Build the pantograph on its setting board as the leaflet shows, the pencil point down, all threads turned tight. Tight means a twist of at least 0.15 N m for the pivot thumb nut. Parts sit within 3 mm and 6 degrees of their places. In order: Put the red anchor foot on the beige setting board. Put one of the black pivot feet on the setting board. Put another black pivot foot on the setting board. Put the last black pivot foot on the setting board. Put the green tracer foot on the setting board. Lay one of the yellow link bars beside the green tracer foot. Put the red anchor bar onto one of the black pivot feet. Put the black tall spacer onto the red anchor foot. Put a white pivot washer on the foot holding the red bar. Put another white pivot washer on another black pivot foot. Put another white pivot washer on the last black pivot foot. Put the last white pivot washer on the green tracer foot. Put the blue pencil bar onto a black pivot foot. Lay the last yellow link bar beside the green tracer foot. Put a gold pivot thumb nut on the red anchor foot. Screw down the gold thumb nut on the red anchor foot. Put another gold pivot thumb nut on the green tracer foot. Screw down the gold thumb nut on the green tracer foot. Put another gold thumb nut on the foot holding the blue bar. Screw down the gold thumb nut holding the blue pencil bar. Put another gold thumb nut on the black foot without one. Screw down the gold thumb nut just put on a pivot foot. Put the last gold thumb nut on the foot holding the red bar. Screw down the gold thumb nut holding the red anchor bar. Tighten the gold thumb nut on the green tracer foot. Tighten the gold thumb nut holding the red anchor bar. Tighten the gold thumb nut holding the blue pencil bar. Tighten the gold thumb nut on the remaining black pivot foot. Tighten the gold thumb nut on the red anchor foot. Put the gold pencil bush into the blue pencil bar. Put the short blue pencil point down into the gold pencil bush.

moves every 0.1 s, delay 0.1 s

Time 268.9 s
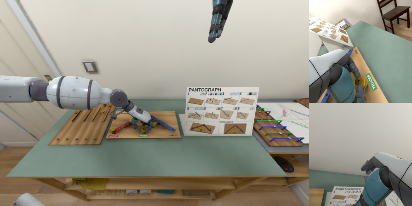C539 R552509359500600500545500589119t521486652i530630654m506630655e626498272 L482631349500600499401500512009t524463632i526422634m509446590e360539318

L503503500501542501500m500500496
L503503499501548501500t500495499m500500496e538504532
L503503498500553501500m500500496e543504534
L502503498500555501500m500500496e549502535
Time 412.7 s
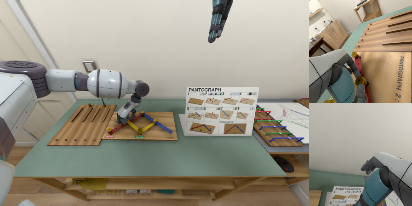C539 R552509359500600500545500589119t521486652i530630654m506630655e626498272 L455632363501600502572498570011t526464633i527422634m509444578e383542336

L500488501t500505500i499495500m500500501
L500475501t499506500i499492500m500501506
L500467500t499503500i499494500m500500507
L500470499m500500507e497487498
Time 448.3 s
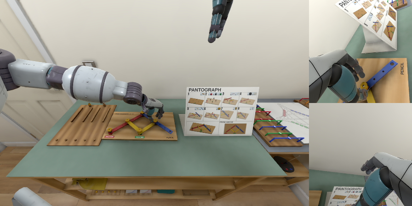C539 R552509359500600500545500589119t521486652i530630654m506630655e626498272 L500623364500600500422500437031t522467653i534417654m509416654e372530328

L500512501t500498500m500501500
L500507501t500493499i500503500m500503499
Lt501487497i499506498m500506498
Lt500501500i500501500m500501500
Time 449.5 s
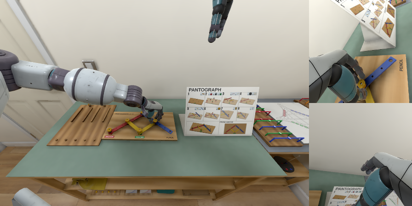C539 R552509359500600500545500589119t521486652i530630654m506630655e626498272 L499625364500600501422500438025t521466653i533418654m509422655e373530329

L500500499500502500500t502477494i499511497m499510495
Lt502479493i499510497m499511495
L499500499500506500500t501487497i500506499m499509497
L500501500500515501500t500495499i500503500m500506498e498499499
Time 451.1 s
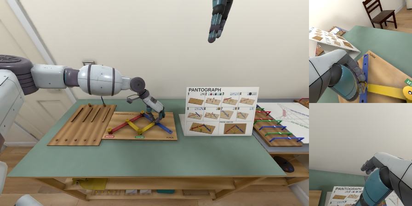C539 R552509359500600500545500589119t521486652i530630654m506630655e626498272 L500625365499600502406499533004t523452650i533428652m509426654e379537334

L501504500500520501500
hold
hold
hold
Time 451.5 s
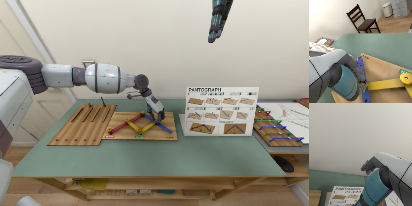C539 R552509359500600500545500589119t521486652i530630654m506630655e626498272 L500625365499600503413498549004t524452650i533429652m509426654e383538336

L500505500500510500500
L500505500500520500500
L500505501499525500500
L500505501499525500500e520505511
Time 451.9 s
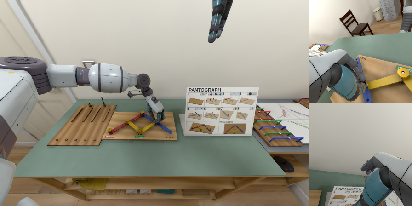C539 R552509359500600500545500589119t521486652i530630654m506630655e626498273 L500625365499600503425498566004t524451650i533429652m509426654e387540339

L499505501500526500500e521503511
L500506501500526500500e523502511
L500506501500526500500e524503511
L500506501500525500500e523502510
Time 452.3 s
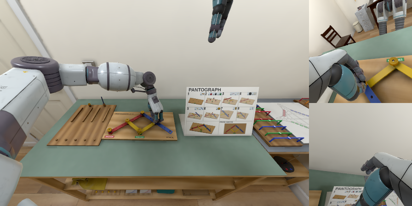C539 R552509359500600500545500589119t521486652i530630654m506630655e626498273 L500625365501600503452498588004t525451650i533428652m509426654e396540343

L500506501500525501500e524503510
L500506501500526501500e525502510
L500506501500526501500e524502509
L500506501500526500500e523501508
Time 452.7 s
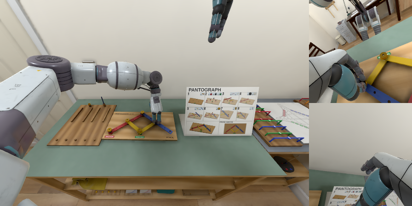C539 R552509359500600500545500589119t521486652i530630654m506630655e626498273 L500625365502600503484498599004t525451650i533428652m509426654e404540346

L500506501500525501500e522500507
L500506501500524501500e523500507
L500506501500516501500
hold
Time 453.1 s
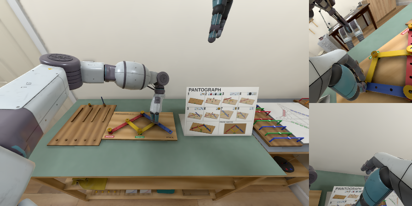C539 R552509359500600500545500589119t521486652i530630654m506630655e626498273 L500625365502600502514498599003t526451650i533428652m509427654e412539349

hold
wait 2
Lt497491496m499506496
Lt496501499i500497501m500500498
Lt495513502i501491502m500492500
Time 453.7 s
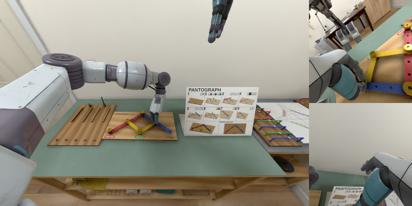C539 R552509359500600500545500589119t521486652i530630654m506630655e626498273 L500625365502600502515498599003t526451650i533428652m508427653e412539349

Lt495517503i501488503m501489501
Lt496519504i501487503m501490502
L500504501t498516503i500492502m500495501
L500499501t500505501i500498501
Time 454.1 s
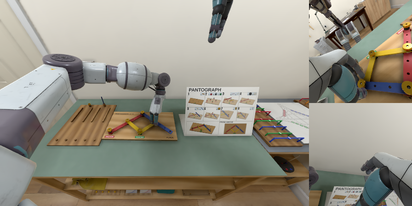C539 R552509359500600500545500589119t521486652i530630654m506630655e626498272 L500627365502600502515498599033t521469653i534415655m509416654e412540348

L499498500t501499500i500501500
hold
hold
Lt500499500
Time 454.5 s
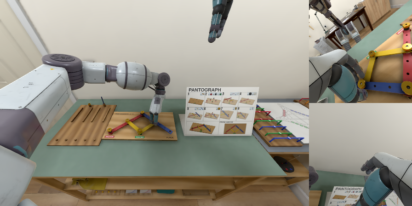C539 R552509359500600500545500589119t521486652i530630654m506630655e626498272 L500626365502600502515498599032t521469653i534416655m509416654e412540349

hold
hold
L500501500498500500500t500499500
L501501501497500500500t500495499i500502500m500501500
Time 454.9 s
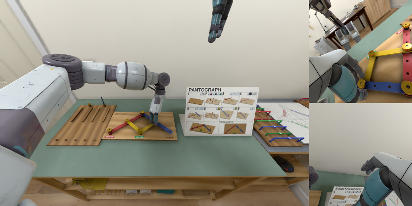C539 R552509359500600500545500589119t521486652i530630654m506630655e626498272 L500626365502600501515498599032t521468653i534416655m509416654e412540349

L501502501t500498500i500501500
Lt500498500i500501500
Lt500494499i500503499m500503499
Lt500500499i500501500m501500500
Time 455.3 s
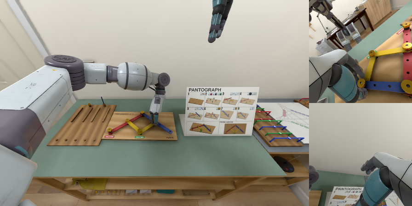C539 R552509359500600500545500589119t521486652i530630654m506630655e626498272 L500627365502600499515500599027t521464653i534418654m509417654e413541349

Lt500501500m500501500
Lt500501501m500500501
L500499500500501500500t500498501i500504500m500504501
Lt500496500i500505500m500504500
L499499499500502500500t500495500i500505500m500505500
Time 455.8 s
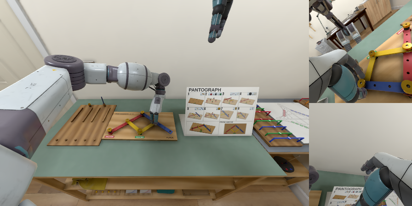C539 R552509359500600500545500589119t521486652i530630654m506630655e626498272 L500626365502600499516500599023t521463653i534420655m509420655e413541349

Lt500495500i500500499m500506500
L500500500t500499500i500499500
L500500501500501500500t501496499i500503499m500502499
L500500500500502500500t501487496i499509499m499505497
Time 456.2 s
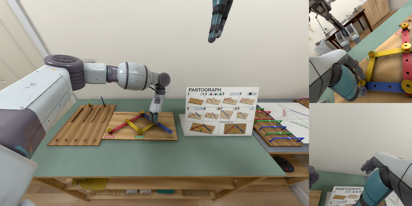C539 R552509359500600500545500589119t521486652i530630654m506630655e626498272 L500626365502600499517500598019t521461654i534420655m509424656e413541349

L500501500500503500500t501485495i499509498m499506496
L500501500500509500500t501488496i499506498
L501501500500517500500t502486496i499507498m500506497e512497503
L501501499500522500500t502484495i498508498m500507497
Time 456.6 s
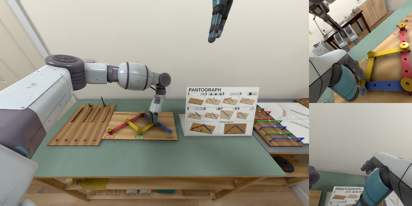C539 R552509359500600500545500589119t521486652i530630654m506630655e626498272 L500626365502600499526500597014t522459653i534424654m508424654e416540349

L501501499501523500500t501482494m500508497
L500502499501523500500t500480494i498510497m500508497e514496503
L500502499501523500500t499478493i498512496m500509497
L499502500500522500500t497478492i498513496
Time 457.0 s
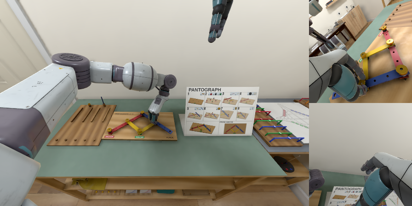C539 R552509359500600500545500589119t521486652i530630654m506630655e626498272 L500626365502600499555499584013t525458653i534423655m508426653e421539351

L499502500500522500500i498513495m500508496e510496502
L499502500501523500500t495478491
L499502500501522500500
L499502500501514501500
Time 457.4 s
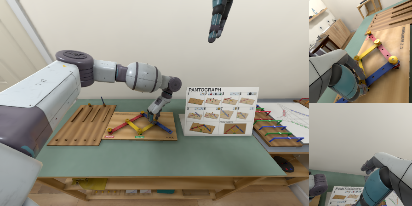C539 R552509359500600500545500589119t521486652i530630654m506630655e626498272 L500626364503600499578498563012t526457652i534423654m508427653e424537351

L499502500500506501500t493479492m500507497
hold
L498502500500501500500
Lt491480492
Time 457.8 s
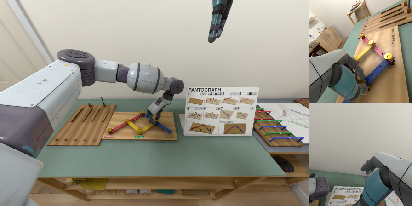C539 R552509359500600500545500589119t521486652i530630654m506630655e626498272 L501626364502600499582499557012t527457652i534422655m508427653e424537351

hold
Lt495490497i499507498m500503499
L498502500500500500500t501500500i500500501m500499500
Li500499500
Lt500500499
